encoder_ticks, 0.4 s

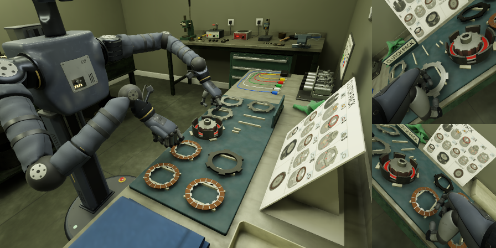R joints 48 21 -56 114 30 -95 56, 497 -15 59, -8 8 -99, 98 19 -6, 19, tips 17 23 106, 17 70 107, 7 43 74, -10 41 66, -21 39 59. L joints 81 75 -97 106 72 -47 32, 515 352 29, -12 -7 -99, -98 14 11, 21, tips 16 -22 107, 17 -72 108, 6 -43 75, -10 -40 66, -21 -39 59. Torso joints 647. Base. Camera 856 -522 513, -41 75 -52, 89 45 -6
2599,2287,1411,3341,2394,967,2687,19,17,23,106,17,70,107,7,43,74,-10,41,66,-21,39,59,2971,2901,947,3257,2865,1518,2411,21,16,-22,107,17,-72,108,6,-43,75,-10,-40,66,-21,-39,59,647,0,0,2048

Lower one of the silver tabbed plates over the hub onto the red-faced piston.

2598,2287,1411,3342,2394,967,2687,19,17,23,106,17,71,107,7,43,74,-10,41,66,-21,39,60,2955,2897,942,3249,2853,1538,2415,21,16,-22,107,17,-71,108,6,-43,75,-10,-40,67,-21,-39,59,647,0,0,2048
